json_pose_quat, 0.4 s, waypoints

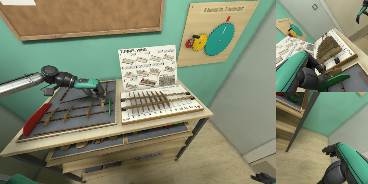R 301 -432 711, 0 0 -100, 100 0 0, 96, tips 15 -12 123, 21 106 124, 4 106 125, -13 107 122, -28 104 102. L 446 317 958, 14 -27 -95, -47 83 -30, 0, tips 15 -40 124, 16 -54 125, 7 -44 65, -10 -42 58, -22 -41 52. Base. Head 15 30. Camera 154 24 1281, 74 23 -63, 26 -96 -4
{"right": {"position": [0.301, -0.432, 0.711], "rotation": [0.002, 0.707, 0.707, 0.000], "gripper": 0.096, "thumb": [0.015, -0.012, 0.123], "index": [0.021, 0.106, 0.124], "middle": [0.004, 0.106, 0.125], "ring": [-0.013, 0.107, 0.122], "little": [-0.028, 0.104, 0.102]}, "left": {"position": [0.446, 0.317, 0.958], "rotation": [0.034, -0.250, 0.956, -0.149], "gripper": 0.000, "thumb": [0.015, -0.040, 0.124], "index": [0.016, -0.054, 0.125], "middle": [0.007, -0.044, 0.065], "ring": [-0.010, -0.042, 0.058], "little": [-0.022, -0.041, 0.052]}, "base": [0.000, 0.000, 0.000], "head": [0.270, 0.531]}

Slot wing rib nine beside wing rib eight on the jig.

{"left": {"position": [0.477, 0.243, 0.987], "rotation": [0.018, -0.253, 0.958, -0.130], "thumb": [0.016, -0.048, 0.122], "index": [0.017, -0.047, 0.123], "middle": [0.007, -0.045, 0.064], "ring": [-0.011, -0.042, 0.058], "little": [-0.021, -0.041, 0.053]}}
